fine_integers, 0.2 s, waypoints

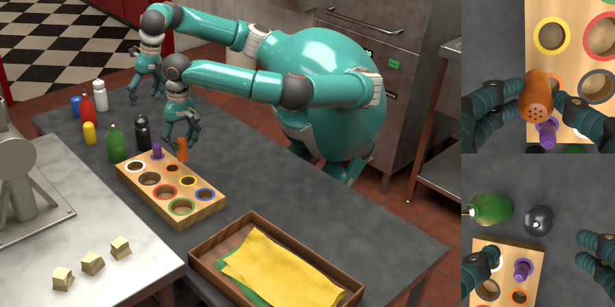R 579 -191 189, 15 -12 -98, -97 -22 -12, 71, tips 0 -45 146, 12 43 147, -12 43 146. L 593 16 132, 0 -1 -100, 100 -2 0, 24, tips 0 20 145, 12 -20 146, -12 -21 146. Base. Camera 1217 986 902, -52 -63 -57, -77 63 0
57927,-19060,18934,-24376,19563,-2961,7087,0,-4465,14550,1151,4340,14684,-1152,4324,14644,59332,1565,13227,22377,21952,-175,2374,0,2029,14514,1152,-1977,14620,-1152,-2134,14605,0,0,0

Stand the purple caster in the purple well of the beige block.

58530,-19625,18260,-23466,20787,-1600,7260,0,-4575,14550,1152,4433,14684,-1152,4376,14644,60359,354,12298,22349,21940,-142,912,0,1081,14172,1152,-1158,14381,-1152,-1292,14349,0,-1,0
